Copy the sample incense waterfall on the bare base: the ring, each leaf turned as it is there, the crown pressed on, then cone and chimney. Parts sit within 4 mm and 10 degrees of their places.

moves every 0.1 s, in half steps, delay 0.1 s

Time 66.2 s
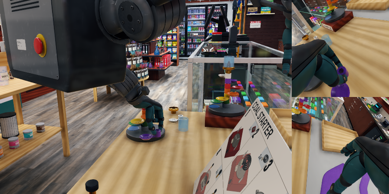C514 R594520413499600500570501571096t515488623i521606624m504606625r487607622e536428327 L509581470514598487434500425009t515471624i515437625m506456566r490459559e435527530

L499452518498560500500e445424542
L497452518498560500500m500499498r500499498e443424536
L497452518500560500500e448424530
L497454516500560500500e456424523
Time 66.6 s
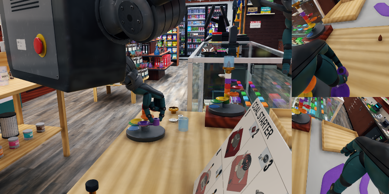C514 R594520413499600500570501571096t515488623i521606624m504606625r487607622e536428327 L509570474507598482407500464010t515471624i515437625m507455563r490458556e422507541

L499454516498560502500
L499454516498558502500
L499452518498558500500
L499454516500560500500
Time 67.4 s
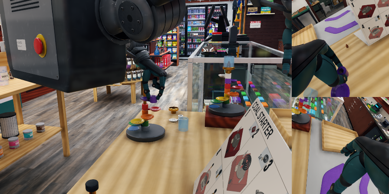C514 R594520413499600500570500571096t515488623i521606624m504606625r487607622e536428327 L508551480492598482409500542010t515471624i515437625m507455563r490458556e415483544

L497460520498560502500
L496466522498562502500
L494476528500562500500
L492484531500560500500e530506498
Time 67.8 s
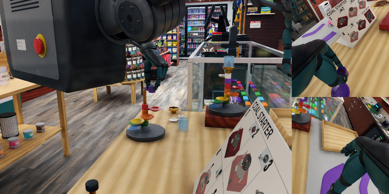C514 R594520413499600500570501571096t515488623i521606624m504606625r487607622e536428327 L507543484485598487435500576010t515471624i515437625m507455563r490458556e418484544

L489492537500560502500e534504499
L491496543500560500500e538506497
L491500545500560500500e540510495
L489502545500560500500e540504495
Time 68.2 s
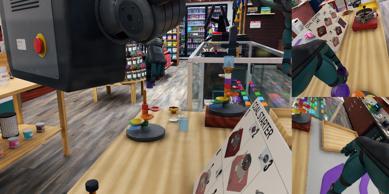C514 R594520413499600500570501571096t515488623i521606624m504606625r487607622e536428327 L505542493481598494472500596010t515471624i515437625m507455563r490458556e425485544

L489502545502560502500e541500493
L488504547502560502500e539500493
L486508551502554500500e529500494
L486514553502544500500
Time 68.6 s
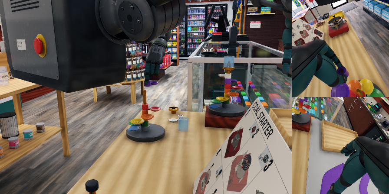C514 R594520413499600500570501571096t515488623i521606624m504606625r487607622e536428327 L502542503480598503515500599010t515471624i515437625m507455563r490458556e433486542

L486518549502526500500
L491518537
L494512522
L497504508
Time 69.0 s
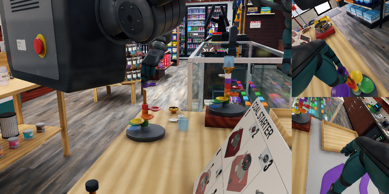C514 R594520413499600500570501571096t515488623i521606624m504606625r487607622e536429327 L500546512481598506530500595010t515471624i515437625m507455563r490458556e434487542

L500500502500502500500
L500500500
hold
hold
L500502498502500498500
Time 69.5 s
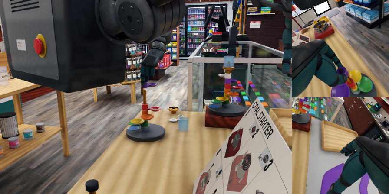C514 R594520413499600500570501571096t515488623i521606624m504606625r487607622e536429327 L500546513481598506531500595010t515471624i515437625m507455563r490458556e434488542

L498506496502500496500
L498508498502502496500
L498510500
L500512500
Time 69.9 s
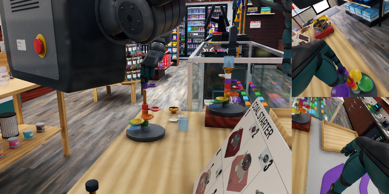C514 R594520413499600500570501571096t515488623i521606624m504606625r487607622e536429327 L500547512483598508532498595010t515471624i515437625m507455563r490458556e433488542

L500514500
L500518500
L500522500
L500526500e504506498
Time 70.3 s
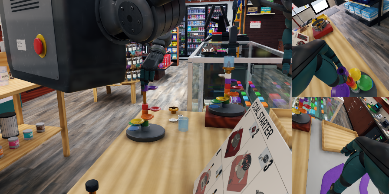C514 R594520413499600500570501571096t515488623i521606624m504606625r487607622e536429327 L500550512483598508532498595010t515471624i515437625m507455563r490458556e434489542

Re502500500 L500530500e504506498
L500540500e504512498
L500548500e502518498
L500540500
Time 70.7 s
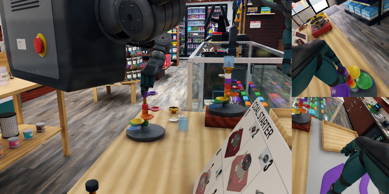C514 R594520413499600500570501571096t515488623i521606624m504606625r487607622e536429327 L500557512483598508532498595010t515471624i515437625m507455563r490458556e434491542

L500530500t500490497i502509497r500499500
L500516500t500497499i501503499r500499500
Lt500501500i500499500r500501500
Lt500503500i499497500r500501500
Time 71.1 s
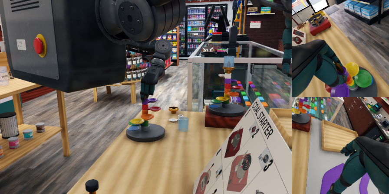C514 R594520413499600500570501571096t515488623i521606624m504606625r487607622e536429327 L499563512483598508532498595010t515471624i516436625m507455563r490457556e435494541

Lt500505500i499495500
Lt501506500i500494500m500500502r500501504
Lt500504500m500501507r500502506
Lm500502508r500502506
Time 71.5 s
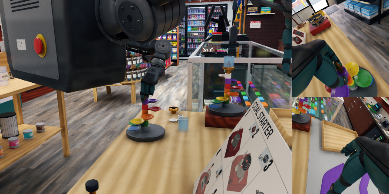C514 R594520413499600500570501571096t515488623i521606624m504606625r487607622e536429327 L499563512483598508532498595018t515476624i515431625m507455564r490458557e435494541

Lm500501507r500501506
Lm500500504r500500504
hold
Lm500500502
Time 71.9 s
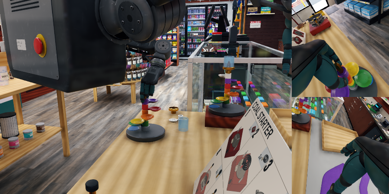C514 R594520413499600500570501571096t515488623i521606624m504606625r487607622e536429327 L499563512483598508532498595020t515478624i515428625m507457572r490460565e435494541

Lr500500501
L502498498
L512488495
L525474492500498500500t500505500i500495500
L543454491500494500500
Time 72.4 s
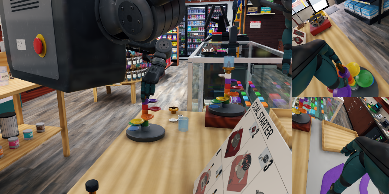C514 R594520413499600500570501571096t515488623i521606624m504606625r487607622e536429327 L501562512483598508532498595020t515478624i515428625m507457574r490460566e436494541

L553440494500488500500
L547436510500472500500
L536444529500454500500e496476504
L531470546500446500500e481482507
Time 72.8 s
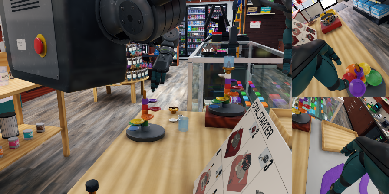C514 R594520413499600500570501571096t515488623i521606624m504606625r487607622e536429327 L511550512482598506518498598027t515483624i515423625m507457574r490460566e441491540

Re500500500 L532500553500444500500
L536528555498444500500
L538542559498444500500
L538552561500444500500
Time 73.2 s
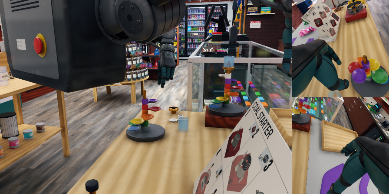C514 R594520413499600500570500571096t515488623i521606624m504606625r487607622e536428327 L518551523481598497478499597028t515483624i515423625m507457574r490460566e439489541

L538552561500444500500
L540552561500444500500
L540552561500444498500
L540552559500444498500e506518496
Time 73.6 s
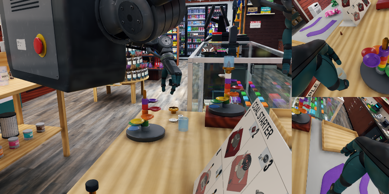C514 R594520413499600500570501571096t515488623i521606624m504606625r487607622e536428327 L526561535483598489441499581028t515483624i515423625m507457574r490460566e439495540

L538554559500444498500
L538552559502444500500
L536556559502442500500
L536558555500442498500
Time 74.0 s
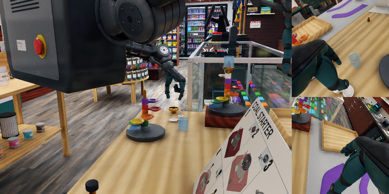C514 R594520413499600500570501571096t515488623i521606624m504606625r487607622e536429327 L534572547489598483414499551028t515483624i515423625m507457574r490460566e441500539

L532562551500444498500
L527558542500450498500
L522552534502458498500
L516540523502470498500e509510491
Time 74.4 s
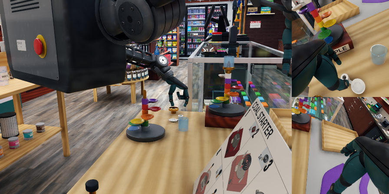C514 R594520413499600500570501571096t515488623i521606624m504606625r487607622e536429327 L540584557497598480401500515028t515483624i515423625m507457574r490460566e443506537

L511528513502480500500
L506514506502490500500
L502506502500496500500
hold
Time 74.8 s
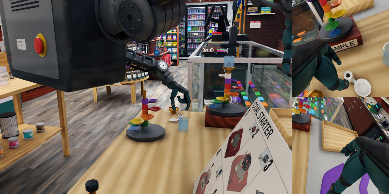C514 R594520413499600500570501571096t515488623i521606624m504606625r487607622e536428327 L542589560499598480400500502028t515483624i515423625m507457574r490460566e445508535

hold
L500510496
L498524494502500498500t500497500i500503500
L499532492t500495500i500504500m500500499
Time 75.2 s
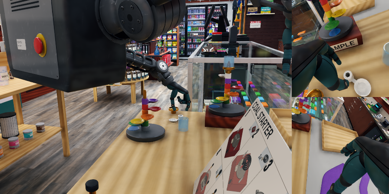C514 R594520413499600500570501571096t515488623i521606624m504606625r487607622e536428327 L542590560499598480400500502028t515483624i515423625m507457574r490460566e445509535

L499532492t500497500i500503500m500499500
L500528494t500496500i500504500m500500499
L500524496i500504500m500500501
Lt500490500i500511500
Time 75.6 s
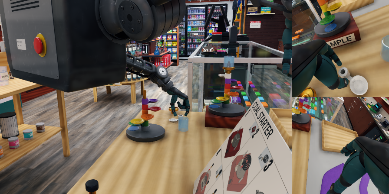C514 R594520413499600500570501571096t515488623i521606624m504606625r487607622e536428327 L542597558500598481400500502020t515477624i515429625m507457574r490460566e446513533

L500504498t500490500i500511500
L500500500t500499500i500501500
Lt501495499i501505498m500500498r500500499
Lt501489497i502511496m500500497r500500497
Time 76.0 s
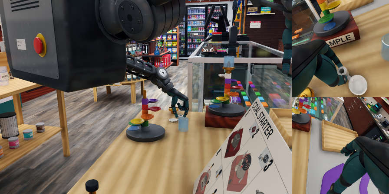C514 R594520413499600500570501571096t515488623i521606624m504606625r487607622e536428327 L542597558500598481400500502012t515473624i515435626m507457575r490460566e447514533

L500498500t501487496i502513496m500500497
L500484500500502500500t501487496m500500497r500500497
L498464498500504500500i501512497m500500497r500500497
L493442491500514500500t501488497m500500497
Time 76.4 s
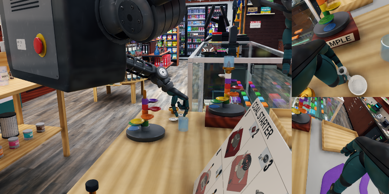C514 R594520413499600500570501571096t515488623i521606624m504606625r487607622e536428327 L542595558500598481400500503009t515470624i516436625m507457571r490460562e446513533

L485430483500524500500i502513496m500500497r500500497e478458524
L476430472500540500500
L469434466498550500500m500500497r500499497
L465438459498556502500
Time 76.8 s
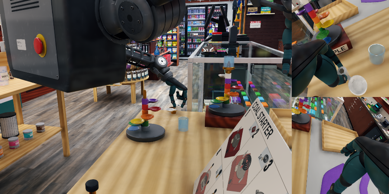C514 R594520413499600500570501571096t515488623i521606624m504606625r487607622e536429327 L537580553495598482404501528009t515471624i516437625m507456567r490460559e440504538

L465436459500558502500m500500497r500499498
L465438459500558500500e497470508
L465438461498558500500
L463438459498558502500m500499498r500499499
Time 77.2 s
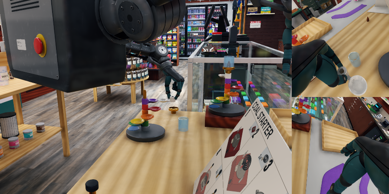C514 R594520413499600500570501571096t515488623i521606624m504606625r487607622e536429327 L531569546489598485420500560009t515471624i516437625m507456564r490459557e439500539

L465436457498558502500
L465436459500556502500
L465438459500556502500e508470503
Re500500500 L465438459498558502500e508468501
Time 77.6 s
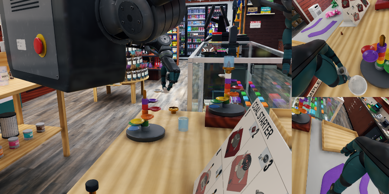C514 R594520413499600500570501571096t515488623i521606624m504606625r487607622e536429327 L522554536483598492455500589010t515471624i516437625m507455563r490458556e439493541

L463442457498558502500e506470498
Re502494502 L461448455498558502500
L459458453500558502500
L452474446500556502500e498488502
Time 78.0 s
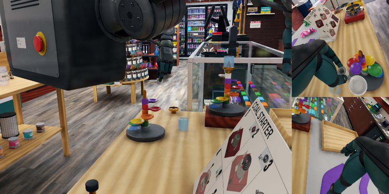C514 R594520413499600500570501571096t515488623i521606624m504606625r487607622e536429327 L514544527480598499494500600010t515471624i516437625m507455562r490458556e439489541

Re500498500 L450486444500554500500e492484503
L450504444498546500500e484492505
L450516446498536502500
L459516457500520502500
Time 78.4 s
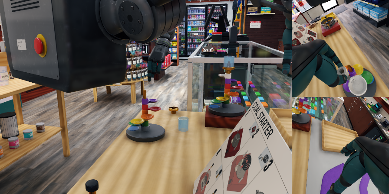C514 R594520413499600500570501571096t515488623i521606624m504606625r487607622e536429327 L505543518482598505525500597010t515471624i516437625m507455562r490458556e437487541

L474516470
L487510485
hold
hold
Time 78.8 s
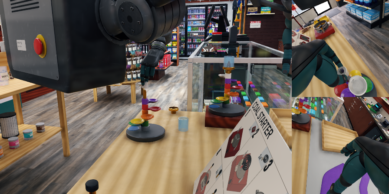C514 R594520413499600500570501571096t515488623i521606624m504606625r487607622e536429327 L500546512481598507531500595010t515471624i516437625m507455562r490458556e434488542

hold
L500504498502498500500
L500506496506498500500t502487497i501511497r500499500
L502508498506498500500
L502508500
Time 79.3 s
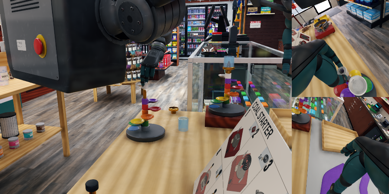C514 R594520413499600500570501571096t515488623i521606624m504606625r487607622e536429327 L500546512481598508530498596010t515471624i516437625m507455562r490458556e434488542

L500512500
L500516500
L500520500
L500522500
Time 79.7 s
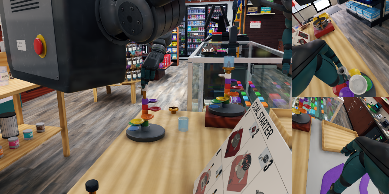C514 R594520413499600500570501571096t515488623i521606624m504606625r487607622e536429327 L500549512481598509529497596009t516470624i515436625m507456562r490457556e434489542

L500526500
L500528500e504508498
L500526498e504506498
L500522498t501491497i501509497e504506498
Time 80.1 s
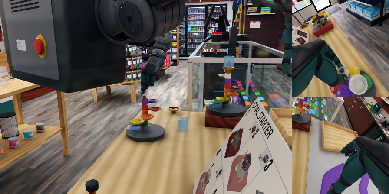C514 R594520413499600500570501571096t515488623i521606624m504606625r487607622e536429327 L500554512481598509529497596010t516470624i515436625m507456562r490457556e435491542

L500516498t500497499i500503499e498504500
Lt500501500i500499500
L500500500t500502500i500496500
Lt500504500i500494500
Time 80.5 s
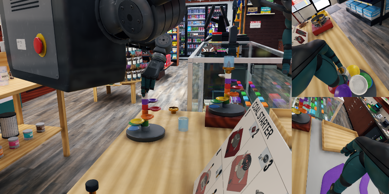C514 R594520413499600500570501571096t515488623i521606624m504606625r487607622e536428327 L500557512481598509529497596011t516472624i515436625m507456562r490457556e435492542

Lt500505500i500493500m500501505r500502504
Li500496500m500502507r500501505
Lm500502507r500501505
Lm499500506r500501505
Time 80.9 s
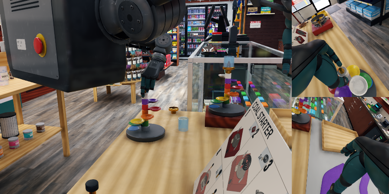C514 R594520413499600500570501571096t515488623i521606624m504606625r487607622e536428327 L500557512481598509529497596019t515477624i515429625m507457567r490458559e435492542

Lm499499505r500501505
Lr500501504
hold
hold
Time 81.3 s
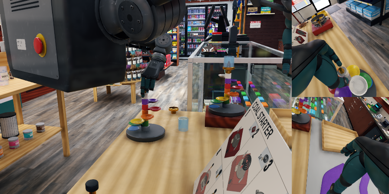C514 R594520413499600500570501571096t515488623i521606624m504606625r487607622e536429327 L500557512481598509529497596020t515478624i515429625m506457573r490460566e435492542

L502482500
L506462500500498500500t500507500i500493500
L521446508500488500500t500516500i500484500
L539444517500478500500
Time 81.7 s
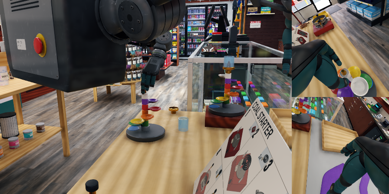C514 R594520413499600500570501571096t515488623i521606624m504606625r487607622e536428327 L501552512481598509528497596026t515481624i515425625m506457574r490460566e435491542

L564456531500462500500i500491500e527484494
L583472540498450498500e535490491
L591484545498442498500e537496489
L591486547500442498500e539498487
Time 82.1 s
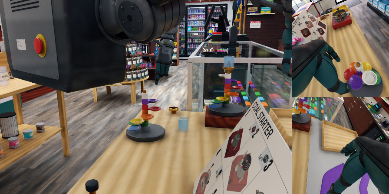C514 R594520413499600500570501571096t515488623i521606624m504606625r487607622e536429327 L515544518480598502499498600044t515494624i515413625m506457574r490460566e440488541

L591486547500442498500e541498485
L589486547500442498500e541496485
Re500498500 L578492550500440498500
L566502555502440498500
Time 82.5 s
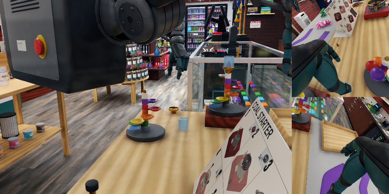C514 R594520413499600500570501571096t515488623i521606624m504606625r487607622e536429327 L533541528481598493458498591044t515494624i515413625m506457574r490460566e449487537

L543518563502442498500
L521536568500442498500
L498550574500442496500
L486560579502442496500
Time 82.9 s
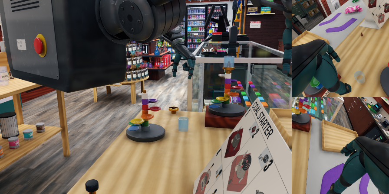C514 R594520413499600500570501571096t515488623i521606624m504606625r487607622e536429327 L541545541486598486425498566044t515494624i515413625m506457574r490460566e450489537

L480564581502440498500
L478564581502440498500
L478564581502442498500e457516511
L478564579502442498500e467512510
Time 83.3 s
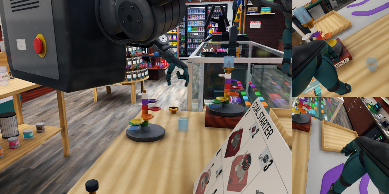C514 R594520413499600500570501571096t515488623i521606624m504606625r487607622e536428327 L537560559495598483403499524044t515494624i515413625m506457574r490460566e438495541

L480564579502442498500
L480564577502442498500
L486566573502442498500
L495570568502444500500
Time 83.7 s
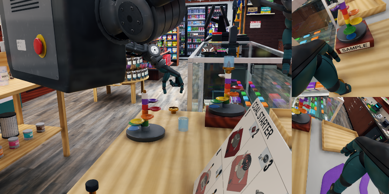C514 R594520413499600500570501571096t515488623i521606624m504606625r487607622e536429327 L534571574502598483401500487044t515494624i515413625m506457574r490460566e434497541

L502566556502450500500
L507558545502456500500e531512488
L508546531502468500500e531508488
L509530519502478500500
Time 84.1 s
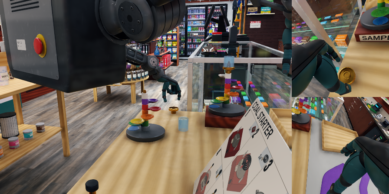C514 R594520413499600500570501571096t515488623i521606624m504606625r487607622e536429327 L534584585508599485411500454044t515494624i515413625m506457574r490460566e438501540

L505516508
hold
hold
hold
L502510498
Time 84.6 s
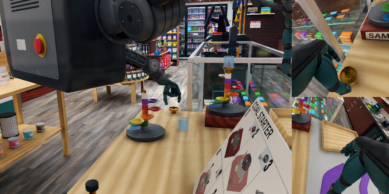C514 R594520413499600500570501571096t515488623i521606624m504606625r487607622e536429327 L535587587509599486414500449044t515494624i515413625m506457574r490460566e441502538

L504524496t500498500i500503500
L505532492500500498500i500502500
L505532492
L502528496
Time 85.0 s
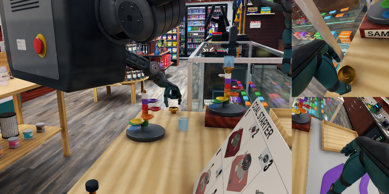C514 R594520413499600500570501571096t515488623i521606624m504606625r487607622e536429327 L536591586509599486414501449042t515493624i515414625m506457574r490460566e442505537

L502524496
L500514498
hold
L500500502502500500500
